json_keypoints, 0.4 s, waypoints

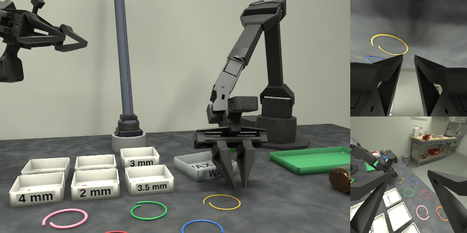R 306 -156 297, 58 77 -26, 81 -58 11, 66. L 414 138 34, 64 -9 -76, 10 99 -4, 20. Camera 940 -164 267, -94 31 -18, 31 95 0
{"right": {"points": [235.7, -247.7, 329.1, 271.0, -130.8, 292.5, 340.6, -180.4, 302.4]}, "left": {"points": [337.6, 149.4, 126.1, 416.1, 157.7, 33.6, 412.3, 118.3, 35.3]}}

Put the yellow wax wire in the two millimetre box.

{"left": {"points": [345.5, 140.8, 107.7, 423.9, 153.2, 15.6, 419.8, 113.9, 15.2]}}
